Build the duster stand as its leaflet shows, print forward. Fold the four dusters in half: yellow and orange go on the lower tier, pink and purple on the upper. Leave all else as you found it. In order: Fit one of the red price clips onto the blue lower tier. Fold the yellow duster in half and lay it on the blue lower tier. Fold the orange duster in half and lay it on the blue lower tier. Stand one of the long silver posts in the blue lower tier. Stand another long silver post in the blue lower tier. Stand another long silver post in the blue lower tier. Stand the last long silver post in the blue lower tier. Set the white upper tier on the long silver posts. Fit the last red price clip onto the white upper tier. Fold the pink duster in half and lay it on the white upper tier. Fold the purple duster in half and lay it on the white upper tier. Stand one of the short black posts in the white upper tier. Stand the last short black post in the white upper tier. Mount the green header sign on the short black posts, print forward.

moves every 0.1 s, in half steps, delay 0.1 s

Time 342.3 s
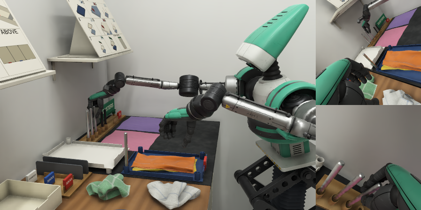C514 R422605622486599505406485530004t514535624i524554626m506555625r490540561l479540555e537569623 L515583483484597520561525425041t515481624i521425625m504425625r487425622l472423610e610564423

R500490500t502507498l500501499
R500480500r499501499
R502466499l500500499
R504458499i498495498r500501499
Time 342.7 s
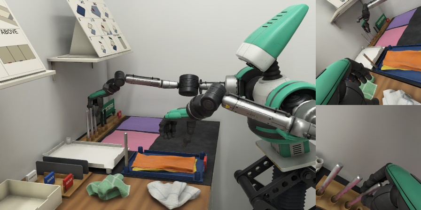C514 R422603622486599505406485530004t514535624i525553626m506555625r490541560l478541554e536568623 L515583483484597520561525425041t515481624i521425625m504425625r487425622l472423610e610564423

R511456499m500497499
R522462495r500500499
R544472491t503508498i498494498r500500499
R566484486l500500499e533524587
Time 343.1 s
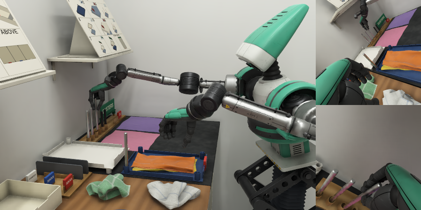C514 R425594621485599505406485530004t514535624i524553626m506554625r490542559l478541553e537566626 L515583483484597520561525425041t515481624i521425625m504425625r487425622l472423610e610564423

R577492481e539524585
R581494476499494498500r500501499e542516575
R581492468499486498500e537516562
R578494457501482498500e534514550
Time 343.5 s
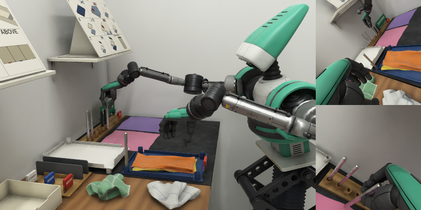C514 R441592618485599504405484527004t515535624i524554626m506554625r490543558l478541552e544571643 L515583483484597520561525425041t515481624i521425625m504425625r487425622l472423610e610564423

R571494444501482498500
R566496437499482498500
R564496432499482498500
R562498430499482498500
